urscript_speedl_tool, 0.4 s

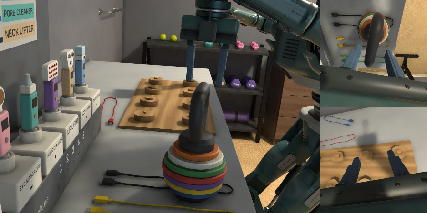R 116 188 1600, -79 61 -6, -7 0 100, 60. L 102 162 734, -2 100 -2, 97 1 -25, 51. Base. Camera 434, 2 30 95, 100 -6 0

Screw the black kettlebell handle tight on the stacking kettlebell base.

speedl(in_tool([0.000, 0.000, 0.000, 0.00, 0.00, 0.00]), a=5) # right
rq_move(116) # right
speedl(in_tool([0.079, 0.070, -0.054, 0.39, -0.44, 0.00]), a=5) # left
rq_move(92) # left
set_base([0.000, 0.000, 0.000])
